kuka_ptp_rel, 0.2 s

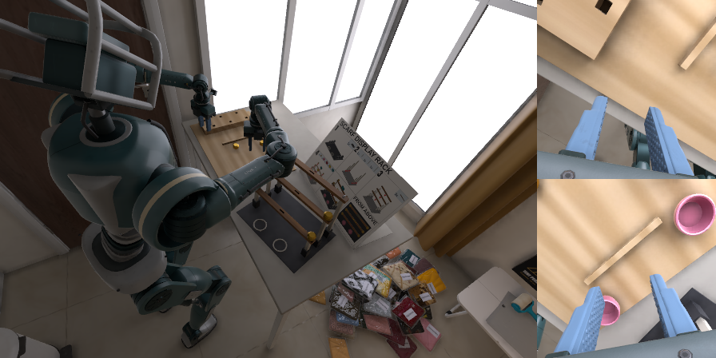R joints 82 4 -88 63 82 -89 16, 531 14 131, 0 -1 -100, 69 -73 1, 45. L joints 86 55 -99 93 -92 78 -139, 483 302 104, -1 0 -100, 4 -100 0, 38. Torso joints 397. Base. Camera -88 -546 869, 53 41 -74, 68 -73 8

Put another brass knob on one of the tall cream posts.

R: PTP_REL {A1 -2.68, A2 -6.10, A3 -1.20, A4 -9.22, A5 -1.46, A6 2.87, A7 -10.55}
